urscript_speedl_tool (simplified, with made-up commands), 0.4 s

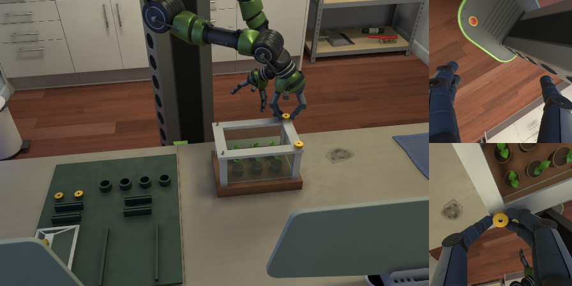R 206 713 1015, 0 100 -1, -98 0 20, 19, tips 0 -20 146, 12 17 147, -12 15 146. L 122 936 1452, -31 94 14, -86 -34 38, 126, tips 0 75 145, 12 -74 147, -12 -74 147. Base. Camera 1640, -2 63 78, 100 3 0

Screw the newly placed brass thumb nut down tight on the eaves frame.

right: speedl(in_tool([0.001, 0.002, -0.004, -0.01, 0.00, -1.90]), a=5)
right: rq_move(200)
right: set_thumb([0.000, -0.008, 0.000])
right: set_index([0.000, 0.008, 0.000])
right: set_middle([0.000, 0.006, 0.000])
left: speedl(in_tool([0.001, 0.000, 0.000, 0.00, 0.00, 0.00]), a=5)
left: rq_move(0)
left: set_thumb([0.000, 0.000, 0.000])
left: set_index([0.000, 0.000, 0.000])
left: set_middle([0.000, 0.000, 0.000])
set_base([0.000, 0.000, 0.000])
